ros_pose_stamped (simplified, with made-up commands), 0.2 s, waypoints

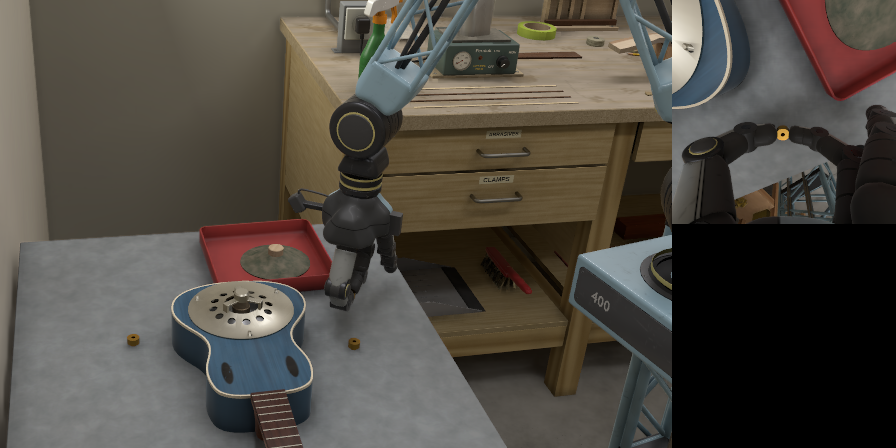R 418 -312 34, 1 0 -100, -72 -69 -1, 12, tips 0 -20 157, 30 111 168, 0 15 160, -30 113 167. Camera 1017 730 780, -42 -78 -46, -89 45 7
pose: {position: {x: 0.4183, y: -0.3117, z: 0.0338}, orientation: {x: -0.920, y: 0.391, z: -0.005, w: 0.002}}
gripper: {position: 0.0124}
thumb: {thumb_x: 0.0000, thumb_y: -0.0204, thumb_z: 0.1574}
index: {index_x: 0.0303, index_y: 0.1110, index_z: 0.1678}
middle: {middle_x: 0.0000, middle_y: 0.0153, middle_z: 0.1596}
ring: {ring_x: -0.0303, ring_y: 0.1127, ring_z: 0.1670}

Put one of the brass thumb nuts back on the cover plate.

pose: {position: {x: 0.4496, y: -0.3161, z: 0.0738}, orientation: {x: -0.973, y: 0.229, z: -0.004, w: 0.002}}
gripper: {position: 0.0000}
thumb: {thumb_x: 0.0000, thumb_y: -0.0185, thumb_z: 0.1565}
index: {index_x: 0.0303, index_y: 0.1085, index_z: 0.1696}
middle: {middle_x: 0.0000, middle_y: 0.0133, middle_z: 0.1588}
ring: {ring_x: -0.0303, ring_y: 0.1155, ring_z: 0.1647}
